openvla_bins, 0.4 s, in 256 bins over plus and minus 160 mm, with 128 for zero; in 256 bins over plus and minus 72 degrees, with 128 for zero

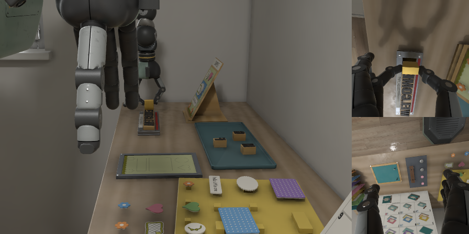R -74 -5 419, -1 96 26, -1 -26 96, 126, tips 0 -75 145, 23 74 147, 0 74 147, -23 74 147. L -97 -60 1494, 3 94 33, 100 -5 6, 26, tips 0 23 144, 23 -79 145, 0 -21 146, -23 -83 143. Base. Camera 398, 1 -96 -26

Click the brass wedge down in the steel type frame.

128 128 128 128 128 128 255 128 128 128 128 128 128 128 128 128 128 128 128 128 135 130 128 128 128 23 128 128 128 128 128 128 128 128 128 128 128 128 128 128 128
